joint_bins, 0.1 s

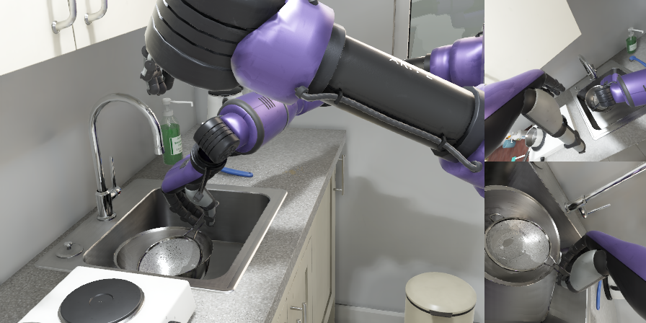R joints 81 23 -89 91 39 -101 71, 832 -228 -21, -12 -40 -91, 97 -23 -2, 24, tips 27 56 218, 37 107 220, 7 106 219, -22 103 213, -48 106 191. L joints 120 23 -80 106 83 -98 81, 663 47 440, 0 0 -100, -100 0 0, 168, tips 26 19 216, 37 -182 218, 7 -183 219, -22 -184 213, -49 -181 180. Torso joints 479. Camera 262 1060 695, 30 -88 -37, -95 -30 -6

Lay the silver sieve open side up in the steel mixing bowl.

128 128 128 128 128 128 128 54 128 124 128 128 132 128 128 132 128 128 135 128 128 135 128 128 128 128 128 128 128 128 255 128 128 128 128 128 128 128 128 128 128 128 128 128 128 128 128
